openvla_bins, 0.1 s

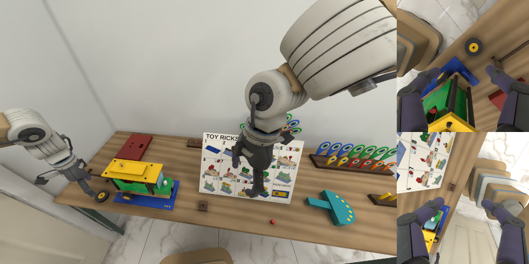R 115 118 350, 0 75 66, 21 64 -74, 61, tips 0 -39 146, 0 39 147. L -429 213 527, 0 76 65, -69 -47 55, 76, tips 0 46 146, 0 -46 147. Base. Head -7 41. Camera 1414, 0 -75 -66

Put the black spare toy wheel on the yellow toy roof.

128 128 128 128 128 128 124 128 128 128 128 128 128 122 139 141 128 128 128 153 128 128 128 128 128 128 128 128 128 128 128
